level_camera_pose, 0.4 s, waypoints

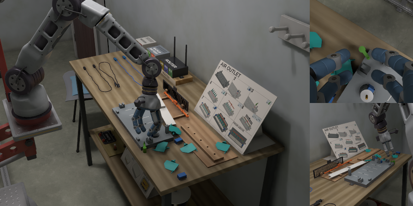R -45 892 1243, -9 94 -33, -86 10 51, 29, tips 18 -23 147, 18 22 146, -18 23 146, -18 -22 146. Base. Camera 980, -1 52 85, 100 1 0
R489723561491594467414510551029t500500500i500500500m500500500r500500500 B500500500

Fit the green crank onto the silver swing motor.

R487725553502589454400503503030r500499500
